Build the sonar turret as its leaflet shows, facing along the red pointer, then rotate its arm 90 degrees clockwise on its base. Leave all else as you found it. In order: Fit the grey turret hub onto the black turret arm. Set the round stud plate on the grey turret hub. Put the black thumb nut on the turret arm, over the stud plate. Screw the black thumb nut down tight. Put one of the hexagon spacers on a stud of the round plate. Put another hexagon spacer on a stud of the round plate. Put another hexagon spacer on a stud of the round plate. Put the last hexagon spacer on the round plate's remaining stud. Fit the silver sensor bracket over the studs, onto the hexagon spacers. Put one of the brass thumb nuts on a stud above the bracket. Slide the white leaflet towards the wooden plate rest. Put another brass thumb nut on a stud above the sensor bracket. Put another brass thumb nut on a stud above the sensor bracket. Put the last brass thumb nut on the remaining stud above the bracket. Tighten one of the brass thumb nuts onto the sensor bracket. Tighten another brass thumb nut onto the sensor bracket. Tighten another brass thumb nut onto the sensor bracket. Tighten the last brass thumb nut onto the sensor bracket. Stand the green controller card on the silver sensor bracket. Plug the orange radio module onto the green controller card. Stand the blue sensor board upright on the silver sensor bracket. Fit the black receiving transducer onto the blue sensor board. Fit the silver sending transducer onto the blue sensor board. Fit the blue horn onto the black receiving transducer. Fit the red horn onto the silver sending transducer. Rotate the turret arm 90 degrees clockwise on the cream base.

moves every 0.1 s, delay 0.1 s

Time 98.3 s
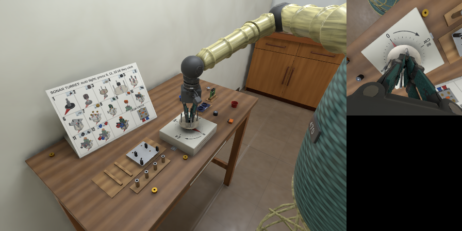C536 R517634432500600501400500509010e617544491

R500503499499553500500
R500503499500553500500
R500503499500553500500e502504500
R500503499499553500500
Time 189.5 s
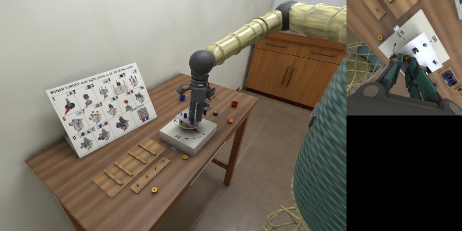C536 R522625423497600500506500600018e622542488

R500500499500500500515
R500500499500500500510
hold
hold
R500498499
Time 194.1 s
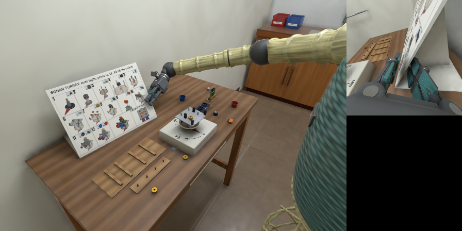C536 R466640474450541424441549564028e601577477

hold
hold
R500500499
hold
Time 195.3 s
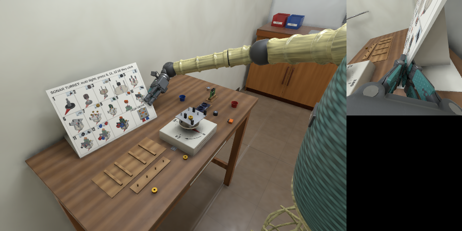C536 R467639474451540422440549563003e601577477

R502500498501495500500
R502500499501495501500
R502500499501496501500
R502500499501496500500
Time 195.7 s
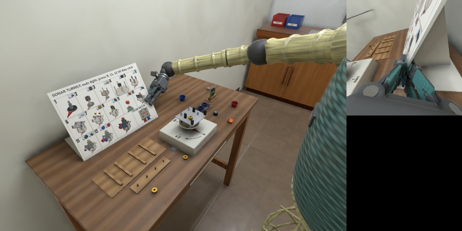C536 R468639474456540420436549559003e598577477

R502500499501496500500
R502500499501496500500
R502500498501496501500
R502500498501496501500
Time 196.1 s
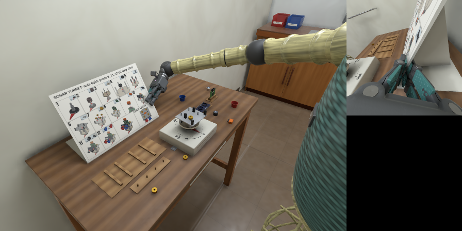C536 R468639473460541418433549556003e596577476

hold
R501500499500498500500
hold
R500500499
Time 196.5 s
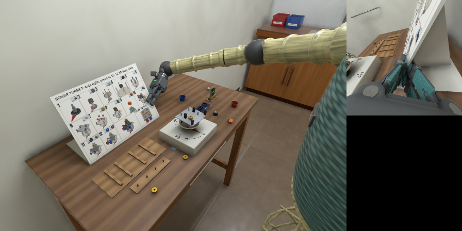C536 R469639473463540416432549554003e595577476

hold
hold
R500500499501500500530
hold
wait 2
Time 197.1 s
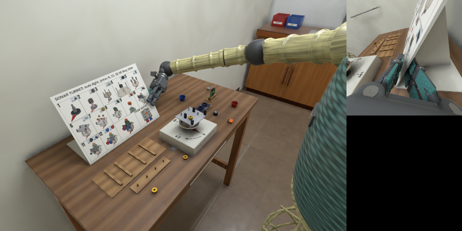C536 R469640473462541417432549555036e595577476

hold
hold
R502497504
R505494512
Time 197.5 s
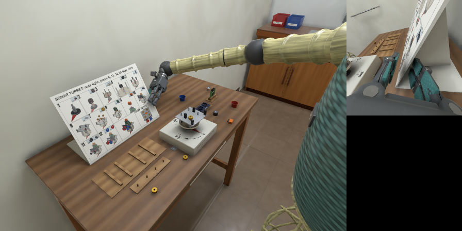C536 R469639473463541417432549555036e595577476

R510488524502500500500
R514483535504501499500
R512485539512503497500
R506494534523506494500
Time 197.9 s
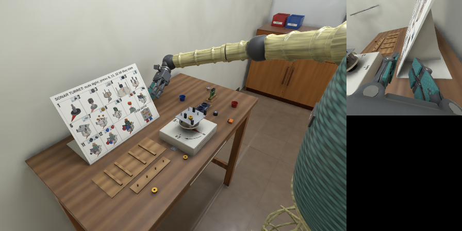C536 R474634488462549421434546560036e598570479

R499500528530508493500
R497502524532509493500
R496503523531509490500
R496504524530508486500e491466505
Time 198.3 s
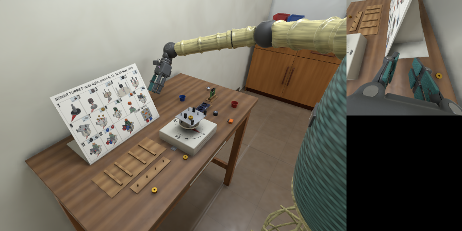C536 R474635497461578450445524580036e604559484

R495505526529507482500e475468500
R493505526527506479500
R486507526524505481500
R477511525518504485500
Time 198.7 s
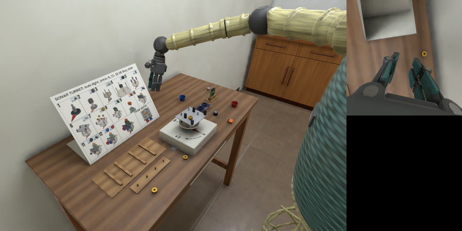C536 R471637509482598489457502590036e595546484

R475514520512503490500
R478512513
R485509507
R490505503
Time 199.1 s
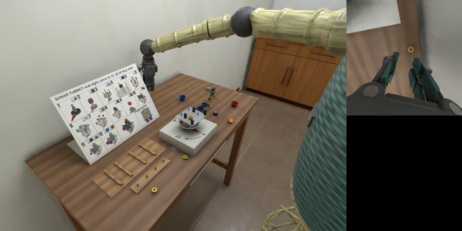C536 R462643518493600503460495591036e572547475

R492504501
R494503501
R496502500
R497501501
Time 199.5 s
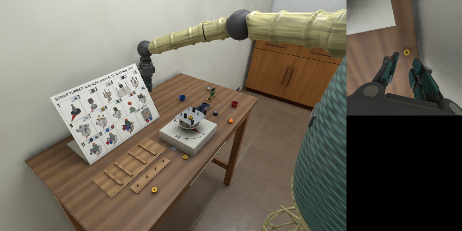C536 R459644518493600503460495591036e569548474

hold
hold
hold
hold
R500508500
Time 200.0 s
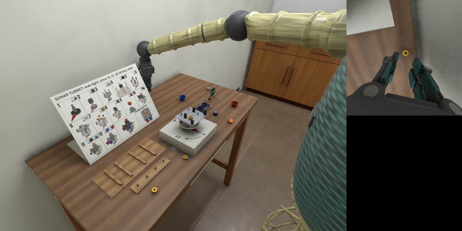C536 R458644518493600503460494591036e568549473

R499516500
R498522500501500500500
R498522500
R500519499
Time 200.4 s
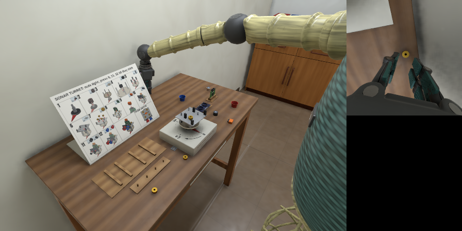C536 R458650519493600503460494591036e566552471

R500513500
R500507500
hold
hold
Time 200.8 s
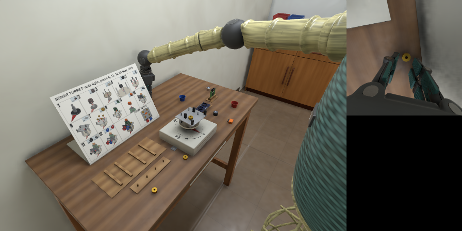C536 R458657519493600504460494591036e564556469

hold
R500499499500500500464
hold
hold
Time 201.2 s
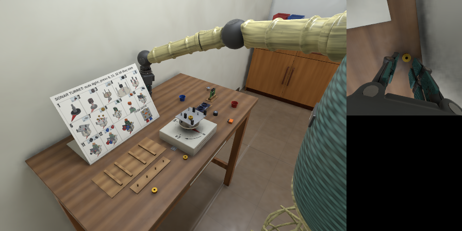C536 R458656519493600504460494591020e564556469

hold
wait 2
R500498500
R500489500
R504478499
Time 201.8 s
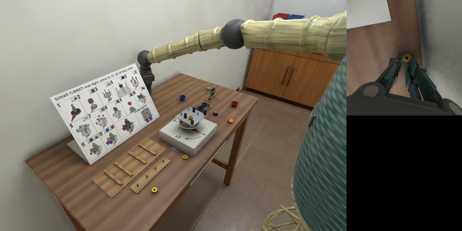C536 R458656519493600504460494591018e564555470

R520472496
R537470492
R548468485499496500500
R552468478498490499500
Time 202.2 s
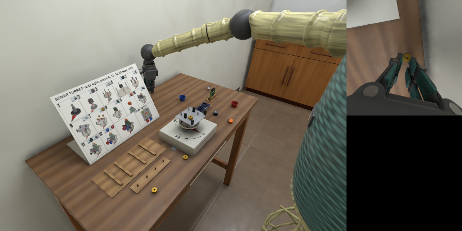C536 R466646517493600505460492591018e577546477

R548468468498482498500e557477520
R541466459499474497500e550480514
R536464454499468496500
R534464452499465495500
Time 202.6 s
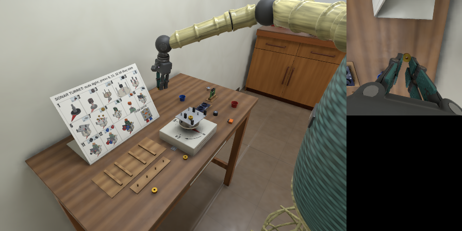C536 R486632504493600503438493578018e602535486

R532467451499464495500
R531469450499464496500
R530473447499464497500
R528479443499463497500e519492501
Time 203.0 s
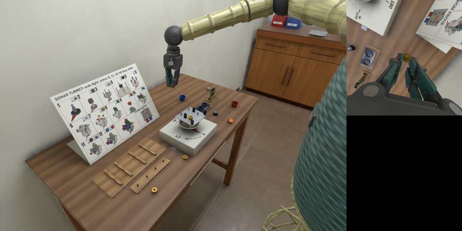C536 R500618483497600501407497537018e617526488

R524486439499463497500e513497501
R521492438499465498500
R518500444499469499500
R515508454500475499500
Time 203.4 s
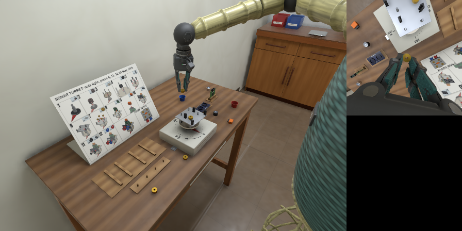C536 R511611458499600501401499484018e623523489

R508515473499485499500
R502519490499494499500
R500517499
R500513500
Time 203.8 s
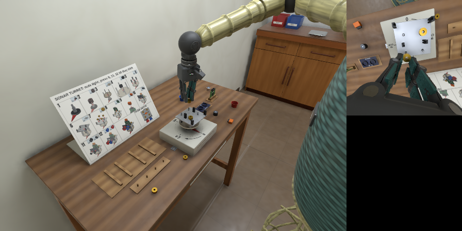C536 R515617446500600500408500461018e622525489

R500508499
R500505498
R500503499
R500503500
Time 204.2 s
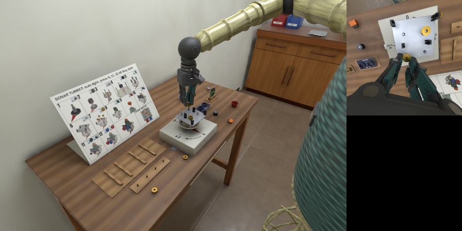C536 R515621446500600500408500461018e621526489

hold
R499500499
hold
hold
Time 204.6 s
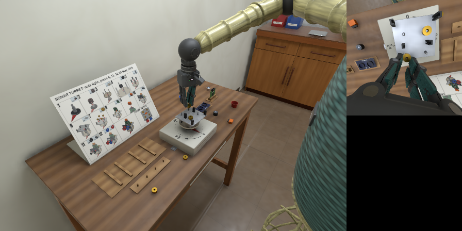C536 R515622446500600500408500461018e620527489

hold
hold
R500500500498500501500e507505501
R500500500494500501500
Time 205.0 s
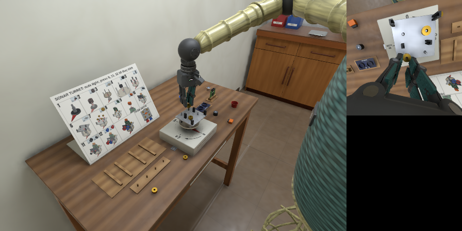C536 R515622446500600500408500461018e620527489

R501502501493500501500
R501504501
R500504499
R499502499
